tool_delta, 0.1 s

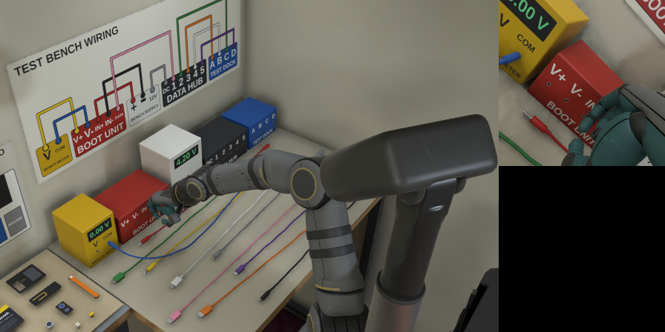R -200 936 1002, -13 99 3, -77 -12 62, 4, tips 14 28 90, 15 51 91, 5 36 62. Base. Camera 995, 1 61 80, 100 -2 0

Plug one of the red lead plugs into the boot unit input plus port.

R498515510499501497499t500500500i500500500m500500500 B500500500
